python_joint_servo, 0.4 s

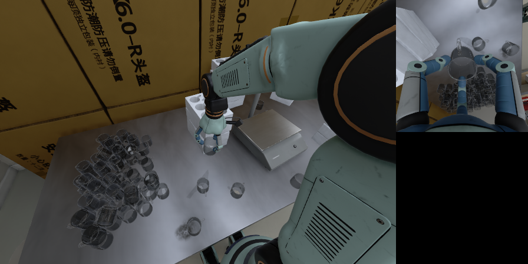R joints 2 1 116 1 55 -125, 374 -9 1043, 0 1 -100, -54 84 1, 52, tips 0 -33 146, 29 17 146, -30 18 146. Torso joints 257. Base. Head -22 47. Camera 47 180 1505, 63 -26 -73, -38 -93 0
arm.servo_j([0.030, 0.017, 2.017, 0.013, 0.957, -2.183])
arm.gripper.move(0.052)
arm.move_thumb(0.000, -0.033, 0.146)
arm.move_index(0.029, 0.017, 0.146)
arm.move_middle(-0.030, 0.018, 0.146)
torso.move(0.257)
base.move(0.000, 0.000, 0.000)
head.move(-0.387, 0.820)

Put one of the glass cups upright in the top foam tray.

arm.servo_j([0.364, -0.052, 2.059, 0.065, 1.001, -2.284])
arm.gripper.move(0.037)
arm.move_thumb(0.000, -0.018, 0.141)
arm.move_index(0.010, 0.006, 0.138)
arm.move_middle(-0.010, 0.006, 0.139)
